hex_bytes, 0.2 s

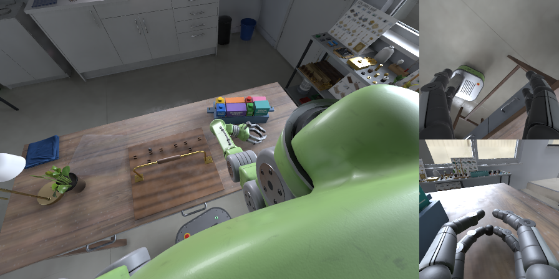R 287 745 457, 96 28 0, 0 0 -100, 12, tips 18 -14 146, 18 14 147, -18 14 147, -18 -14 147. L -532 660 -336, 0 100 0, -84 0 55, 126, tips 18 74 147, 18 -74 147, -18 -74 147, -18 74 147. Base. Head -30 60. Camera 784, 0 87 50, 100 0 0

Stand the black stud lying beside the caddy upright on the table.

7B27EF8007E583080CDDE8007DA8008008238008008277FE8007D97FE800800800800800800000800800800800800800800800800800800800800800800800800
